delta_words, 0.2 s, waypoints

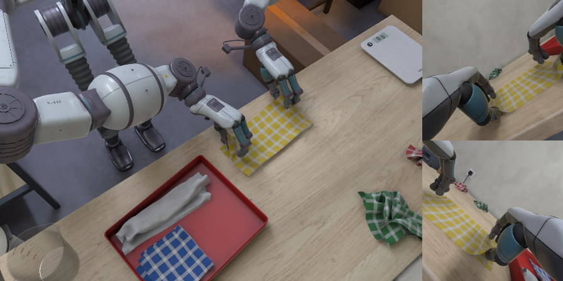R 70 905 505, 30 87 -40, 71 -48 -52, 27, tips 22 34 153, 30 81 155, 6 81 154. L 218 904 667, 29 87 -41, -50 50 70, 26, tips 22 -35 153, 30 -82 155, 6 -81 154. Base. Camera 1790, 0 87 50, 100 0 0

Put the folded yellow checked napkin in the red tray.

R left 1 away 1 tipaway 1 close 1t500501500i500499500m500500500 L left 1 away 1 tipaway 1 close 1t500500500i500501500m500500500 B500500500
